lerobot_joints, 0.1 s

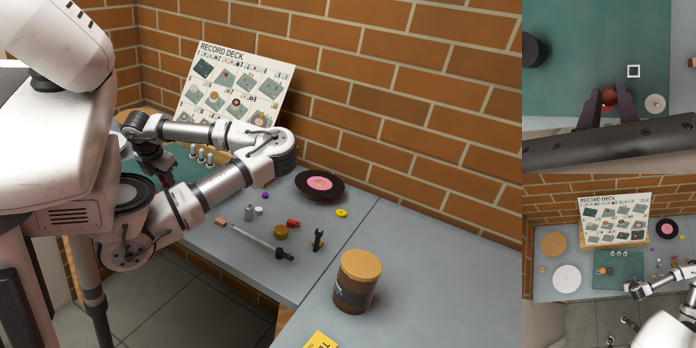R joints -13 107 -78 139 -93 91 107, 320 371 97, 27 30 -91, 74 -68 0, 23. Torso joints 622. Base. Camera 340 -595 719, 23 82 -52, 97 -22 8
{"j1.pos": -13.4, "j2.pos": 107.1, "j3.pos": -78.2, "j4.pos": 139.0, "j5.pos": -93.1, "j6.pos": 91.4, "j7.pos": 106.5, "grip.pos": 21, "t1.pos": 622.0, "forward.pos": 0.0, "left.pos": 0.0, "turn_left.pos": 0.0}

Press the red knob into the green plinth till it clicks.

{"j1.pos": -16.3, "j2.pos": 106.7, "j3.pos": -78.9, "j4.pos": 140.0, "j5.pos": -93.6, "j6.pos": 91.1, "j7.pos": 107.1, "grip.pos": 0, "t1.pos": 622.8, "forward.pos": 0.0, "left.pos": 0.0, "turn_left.pos": 0.0}
